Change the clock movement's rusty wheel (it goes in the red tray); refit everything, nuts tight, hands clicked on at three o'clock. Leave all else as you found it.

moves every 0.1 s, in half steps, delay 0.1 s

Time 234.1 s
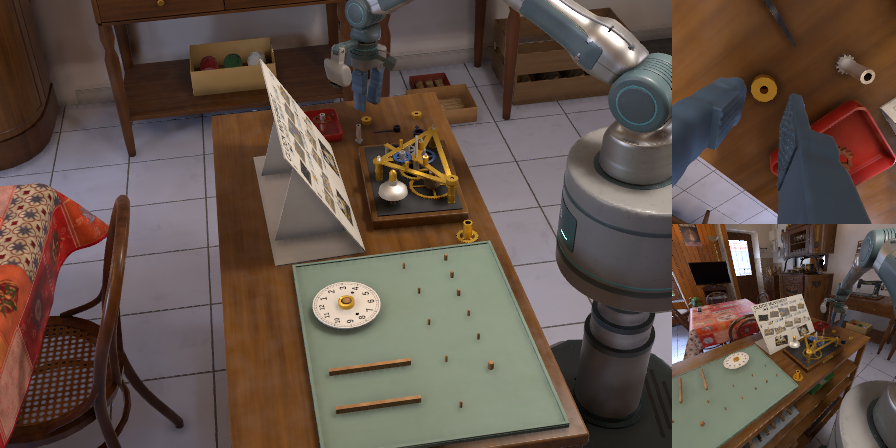C538 R511797751493600493430490429031e582686704

R501546499
R503540497
R501530499
R504516501
R506504503
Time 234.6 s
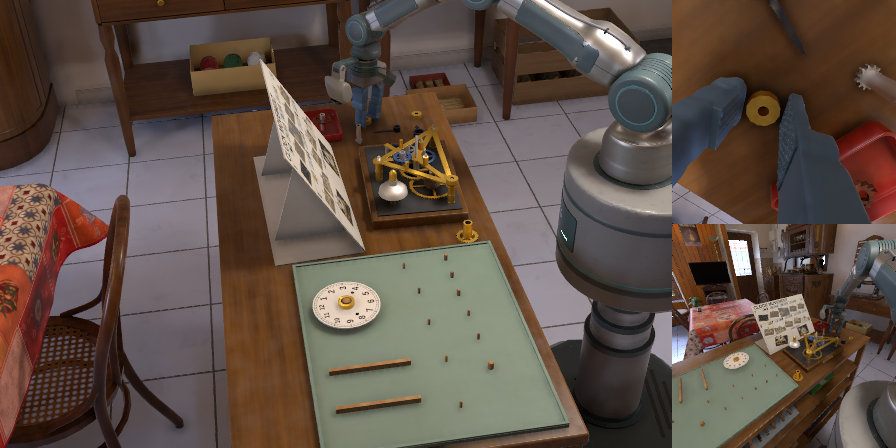C538 R511808752493600493430490429031e579694706

hold
hold
R501496499500500500469
hold
hold
hold
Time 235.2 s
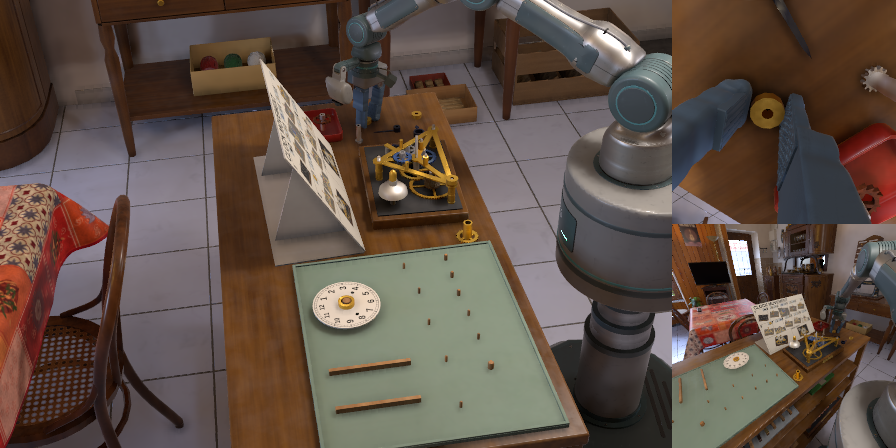C538 R511808752493600493430490429023e579694706

hold
hold
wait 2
R503474497
R501450496500498500500
R503426489500486500500
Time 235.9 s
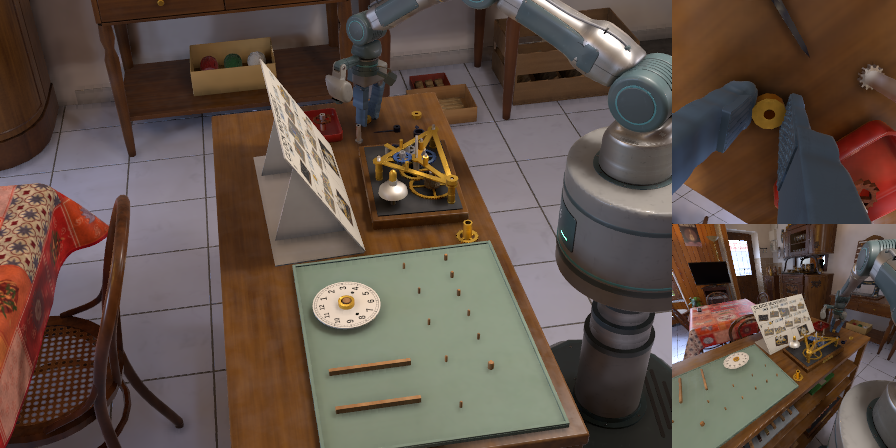C538 R511805752493599493430490429023e580693706

R507420476500472500500
R509432457500448500500
R511456440500426500500
R509472433499416498500
R511474434499414498500
